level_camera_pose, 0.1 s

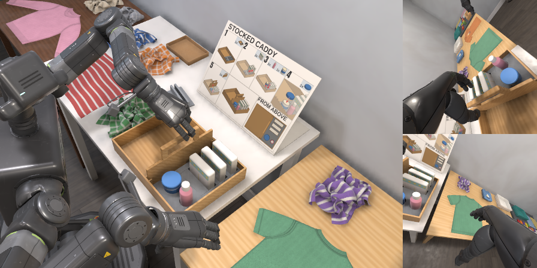R -30 729 322, 0 100 0, 94 0 33, 96, tips 15 -12 123, 21 106 124, 4 106 125, -13 107 122, -28 104 102. L -61 762 674, 26 94 23, -76 5 65, 55, tips 15 -12 124, 24 -82 125, 6 -81 125, -10 -41 67, -22 -39 59. Base. Camera 1805, 1 76 65, 100 -1 0
R493682331500600500594500533096t500500500i500500500m500500500r500500500l500500500 L485691418526594523424505565055t500500500i500500500m500500500r500500500l500500500 B500500500

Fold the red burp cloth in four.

L485687419526594523424505565055t500501500r500500501
